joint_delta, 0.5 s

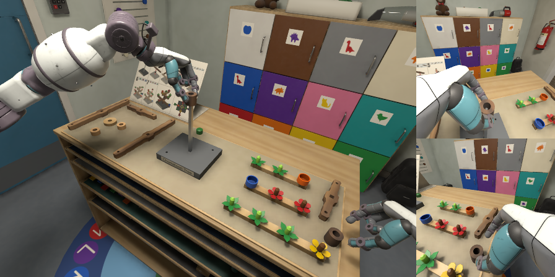R joints 102 84 -63 97 -69 52 -167, 731 -485 84, -3 53 -85, 100 4 -1, 30, tips 22 23 153, 22 93 155, 8 54 93. L joints 121 43 -58 100 78 -73 62, 823 76 279, -3 -53 -85, -100 6 0, 18, tips 21 -30 153, 23 -82 154, 9 -55 79. Torso joints 273. Base. Camera 277 -255 572, 73 34 -59, 46 -88 7

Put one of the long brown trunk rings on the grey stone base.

R502500501500500502501501t500500500i500500500m500500501 L445524470534462563508485t501491498i502509498m500500500 T498 B500500500
